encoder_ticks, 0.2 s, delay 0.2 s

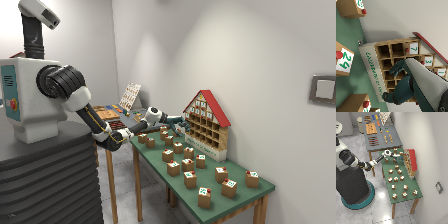R joints 31 -3 71 -61 -59 19, 614 -343 110, 2 -72 -69, 94 -22 26, 53, tips 15 13 125, 23 81 126, 6 80 125, -10 40 66, -21 39 59. Torso joints 284. Base. Camera -318 -856 506, 80 54 -24, 56 -83 -2
2404,2009,2851,1358,1378,2259,53,15,13,125,23,81,126,6,80,125,-10,40,66,-21,39,59,284,0,0,2048

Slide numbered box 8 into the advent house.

2496,2028,2737,1364,1169,2519,53,15,13,125,23,81,126,6,81,126,-10,41,65,-21,39,59,284,0,0,2048
